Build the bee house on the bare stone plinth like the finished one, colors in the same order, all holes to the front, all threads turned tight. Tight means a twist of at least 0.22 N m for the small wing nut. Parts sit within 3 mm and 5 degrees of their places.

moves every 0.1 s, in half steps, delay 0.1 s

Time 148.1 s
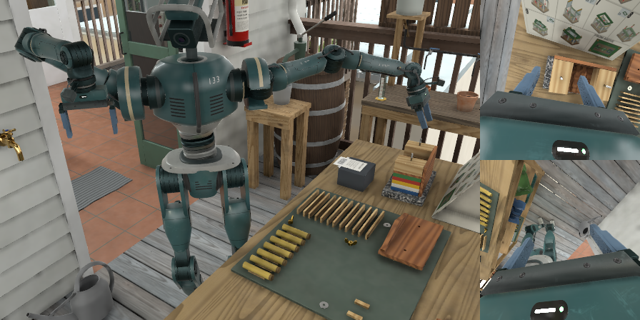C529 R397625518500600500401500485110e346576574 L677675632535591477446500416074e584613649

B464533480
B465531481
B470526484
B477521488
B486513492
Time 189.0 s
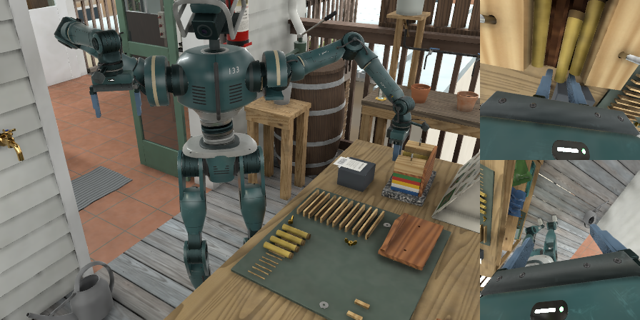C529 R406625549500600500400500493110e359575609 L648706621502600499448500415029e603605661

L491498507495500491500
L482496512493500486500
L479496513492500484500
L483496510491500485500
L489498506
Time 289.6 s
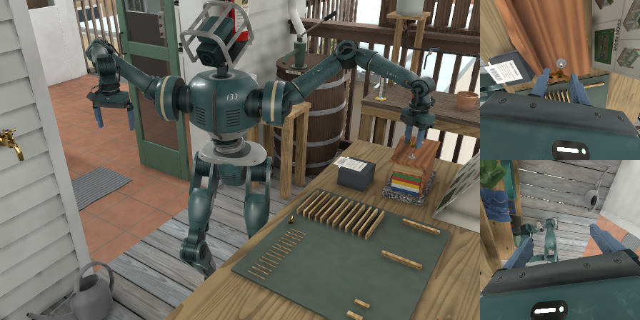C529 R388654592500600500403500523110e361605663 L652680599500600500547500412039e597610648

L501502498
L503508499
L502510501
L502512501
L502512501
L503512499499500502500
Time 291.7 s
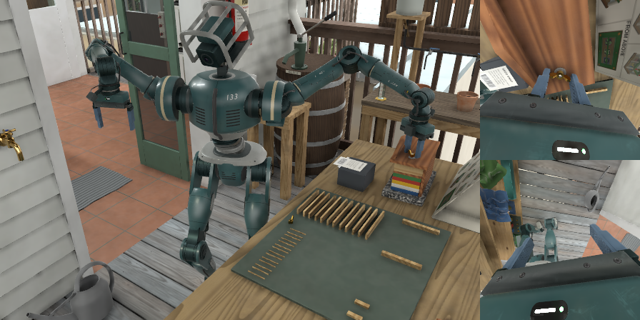C529 R388654592500600500403500523110e361605663 L653690599500600500547500412039e600614648

L499504497498544499500
L498504499498574499500
L498504499500598500500
L499504497500610500500
L499504497499614502500
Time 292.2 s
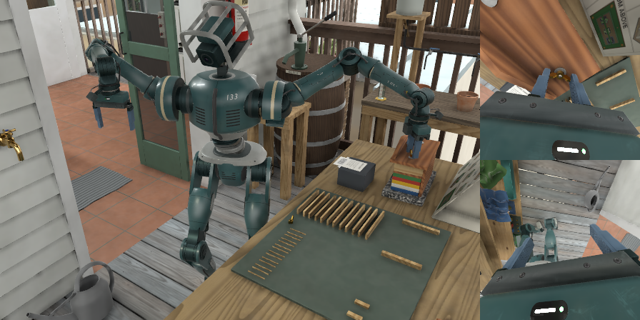C529 R388654592500600500403500523110e361605663 L653690599500600500500500400039e601617650

L499504497499614502500
L499504497498614499500e510530517
L499504497498616499500
L499502497500616500500
L499502497500614500500
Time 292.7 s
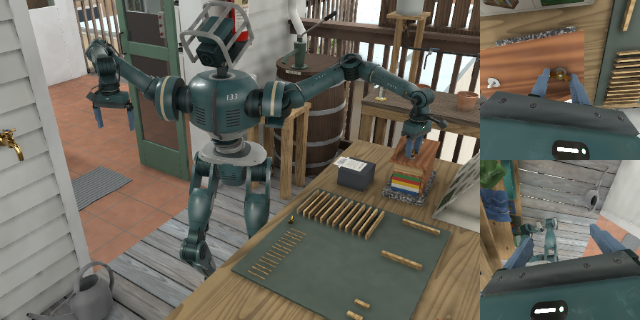C529 R388654592500600500403500523110e361605663 L653691600500600500413500450039e603624654

L499502497500614500500
L499502497500612500500
L499502497500614500500e507526509
L499502497497616501500
L499502497497616501500
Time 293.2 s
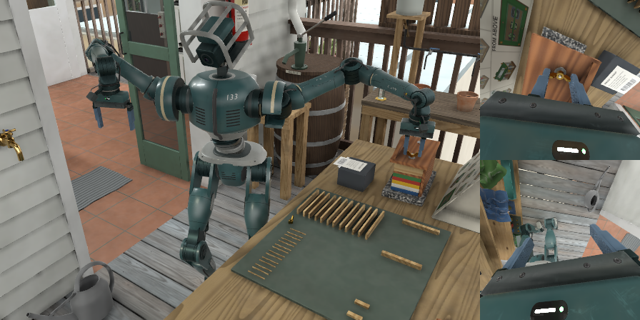C529 R388654592500600500403500523110e361605663 L653691600500600501413500549039e605629656

L499502497500614500500
L499502497500614500500
L499502497500612500500
L499502497500606500510e503516503
L499502497500568500507
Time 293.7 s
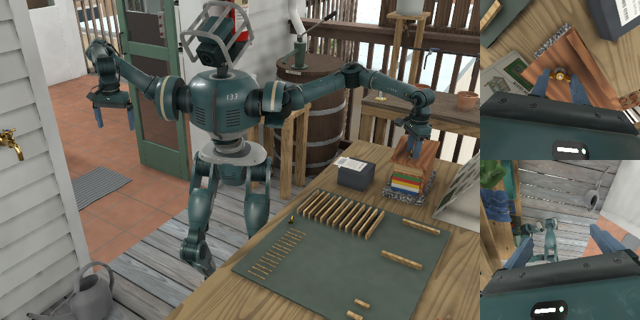C529 R388654592499600500403500523110e361605663 L653691599500600501499499600039e606633657

hold
L501500503500504500500
L501500503500492500500
L500500500500456500500
L500500500500418500500
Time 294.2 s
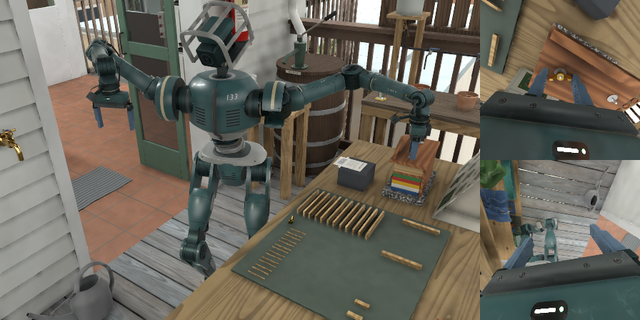C529 R388654592500600500403500523110e361605663 L653691599500600501527500596046e606634657

L500500500500398500500e498492499
L500500500500394500500
L500500500500396500500
L500500500500396500500
L500500500500394500500
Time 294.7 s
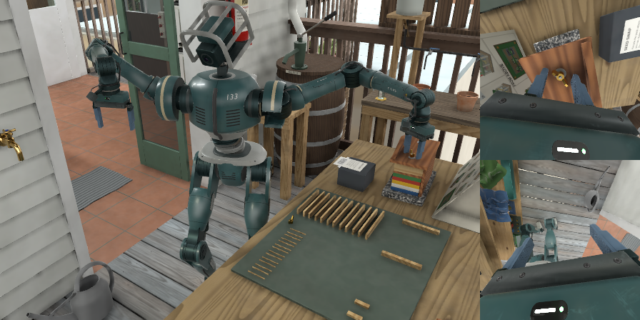C529 R388654592499600500403500523110e361605663 L653691599500600501443499582046e605631657

L498500499499394502500
L500500500500394500500e497490497
L500500500500394500500
L500500500500394500500
L500500500500396500500
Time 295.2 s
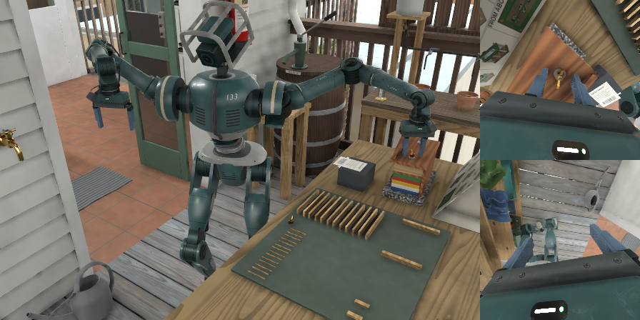C529 R388654592500600500403500523110e361605663 L653691599499600500400499498046e604627655

L500500500500396500500
L500500500500394500500
L500500500500396500500
L500500500500396500500e493482491
L500500500500394500500
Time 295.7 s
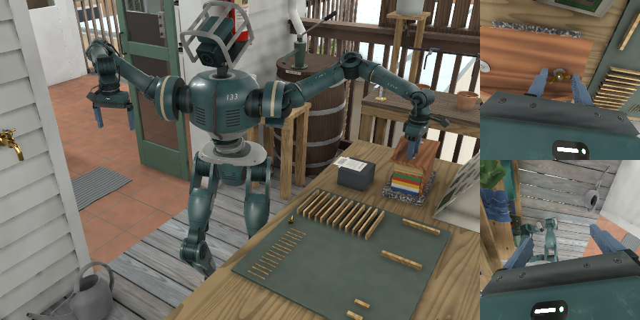C529 R388654592499600500403500523110e361605663 L653691599500600500445500416046e602621652

L499500502499394502500
L500500500499394502500
L500500500502402501473
L500500500502438501500
L500500500500484500500
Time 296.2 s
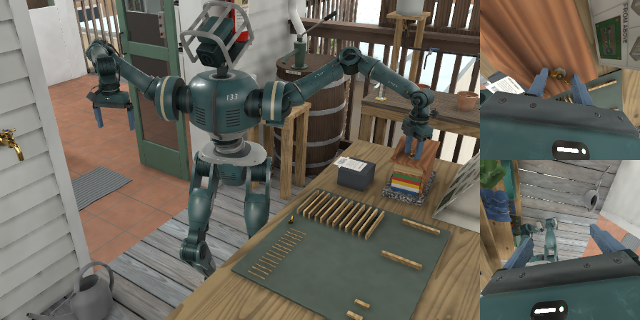C529 R388654592499600500403500523110e361605663 L653691599500600500538500407046e600615648

L500500500498542499500e507514514
L501500503501588498500
L500500500500610500500
L500500500500612500500
L500500500500614500500
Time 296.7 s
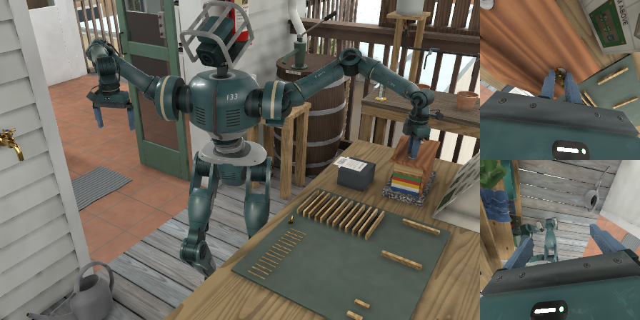C529 R388654592499600500403500523110e361605663 L653691599500600500496500400019e601618651

L501500498498612499500
L501500498498612499500e508528516
L501500498498612499500
L501500498500614500500
L501500498500612500500
